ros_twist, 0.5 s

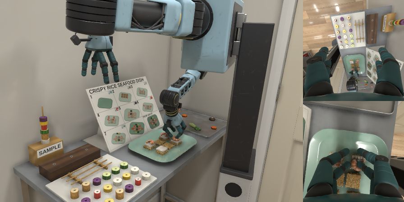R 198 -165 53, -4 -42 -91, -100 10 0, 16, tips 19 -16 131, 19 16 131, -19 16 131, -19 -16 131. L 341 241 390, 0 0 -100, 93 -36 0, 112, tips 19 66 131, 19 -66 131, -19 -66 131, -19 66 131. Base. Camera -134 899 560, 38 -87 -30, -91 -41 4

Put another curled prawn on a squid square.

right_twist: {linear: {x: 0.004, y: -0.014, z: 0.032}, angular: {x: 0.00, y: 0.00, z: 0.00}}
right_gripper: {position: 0.016}
right_thumb: {thumb_x: 0.000, thumb_y: 0.000, thumb_z: 0.000}
right_index: {index_x: 0.000, index_y: 0.000, index_z: 0.000}
right_middle: {middle_x: 0.000, middle_y: 0.000, middle_z: 0.000}
right_ring: {ring_x: 0.000, ring_y: 0.000, ring_z: 0.000}
left_twist: {linear: {x: 0.000, y: 0.000, z: 0.000}, angular: {x: 0.00, y: 0.00, z: 0.00}}
left_gripper: {position: 0.112}
left_thumb: {thumb_x: 0.000, thumb_y: 0.000, thumb_z: 0.000}
left_index: {index_x: 0.000, index_y: 0.000, index_z: 0.000}
left_middle: {middle_x: 0.000, middle_y: 0.000, middle_z: 0.000}
left_ring: {ring_x: 0.000, ring_y: 0.000, ring_z: 0.000}
cmd_vel: {linear: {x: 0.000, y: 0.000}, angular: {z: 0.000}}
